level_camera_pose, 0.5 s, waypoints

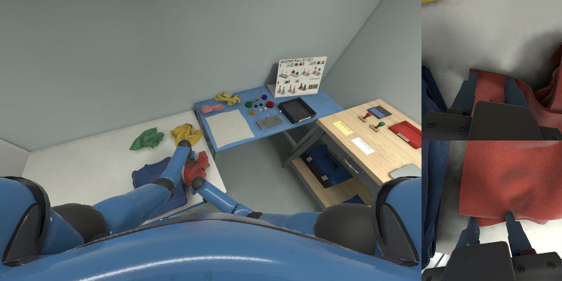R -94 935 234, -15 98 16, 72 0 69, 44. L -154 938 421, 0 100 0, 100 0 0, 44. Base. Head 0 57. Camera 1756, 0 84 54, 100 0 0
R476734309485598516572500569044 L462735355500600500600500500044 B500500500 E500500

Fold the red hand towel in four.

R476735309485598516572500569044 L462736355 E501500
